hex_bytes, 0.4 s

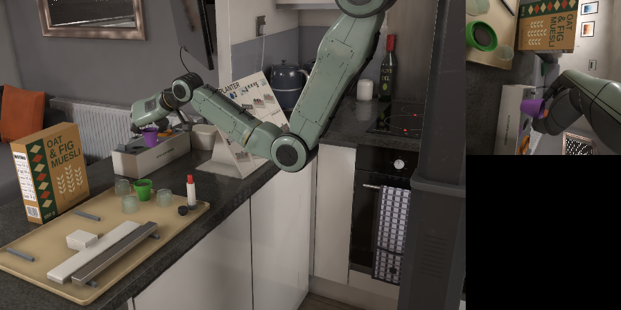R -281 435 1348, -12 65 75, -99 0 -16, 31, tips 20 22 149, 19 89 150, 8 54 76, -14 51 68. Base. Camera 603, -1 37 93, 100 4 0

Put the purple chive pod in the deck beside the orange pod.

54C80FB869278028EEDDF800800800800800800800800800800800800800800800
